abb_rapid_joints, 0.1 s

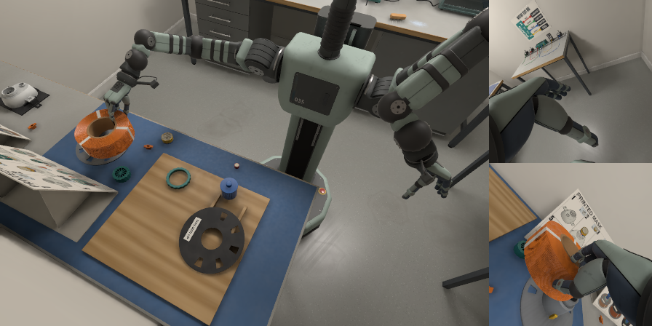R joints 149 106 61 93 62 5 -101, 457 -569 969, 35 -2 -93, 93 -6 35, 21, tips 14 16 104, 13 61 105, 5 37 53, -8 36 47. L joints 170 21 20 132 82 -34 92, 330 376 1042, 25 16 -96, 54 -84 0, 81, tips 13 10 103, 18 -89 104, 3 -89 105, -11 -90 102. Torso joints 662. Base. Camera 838 105 1631, -52 -25 -82, -47 88 2
T_ROB_R: MoveAbsJ [149.4,106.2,60.9,93.5,61.7,4.8,-101.1], vmax, fine, tool0;
T_ROB_R: g_MoveTo 20.9;
T_ROB_R: Set_thumb [13.7,15.8,104.2];
T_ROB_R: Set_index [12.9,61.0,105.5];
T_ROB_R: Set_middle [5.4,37.5,53.0];
T_ROB_R: Set_ring [-8.3,36.5,47.1];
T_ROB_L: MoveAbsJ [170.0,20.8,19.9,131.7,81.9,-34.2,91.9], vmax, fine, tool0;
T_ROB_L: g_MoveTo 80.6;
T_ROB_L: Set_thumb [12.6,10.3,103.3];
T_ROB_L: Set_index [17.8,-89.0,104.3];
T_ROB_L: Set_middle [3.3,-89.5,105.3];
T_ROB_L: Set_ring [-10.6,-90.1,102.1];
Set_torso [661.7];
Set_base [0.0,0.0,0.0];

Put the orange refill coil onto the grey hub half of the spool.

T_ROB_R: MoveAbsJ [146.9,101.5,62.1,75.0,61.2,-10.3,-116.1], vmax, fine, tool0;
T_ROB_R: g_MoveTo 5.5;
T_ROB_R: Set_thumb [18.8,57.1,86.0];
T_ROB_R: Set_index [19.7,20.6,84.0];
T_ROB_R: Set_ring [-8.3,36.6,47.2];
T_ROB_L: MoveAbsJ [170.0,21.0,19.8,131.8,81.8,-33.9,91.9], vmax, fine, tool0;
